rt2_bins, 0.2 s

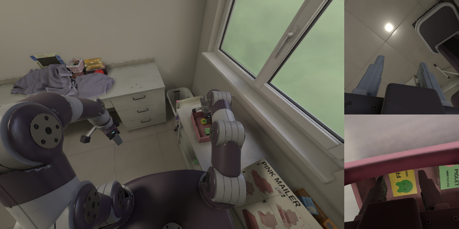R 547 -365 57, 1 -24 -97, -100 -3 0, 56. L 338 226 294, 0 1 -100, -77 -64 0, 60. Base. Camera 18 -12 840, 61 -9 -78, -14 -99 0

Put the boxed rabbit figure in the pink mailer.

0 118 133 169 129 128 128 94 128 128 128 128 128 128 93 128 128 128
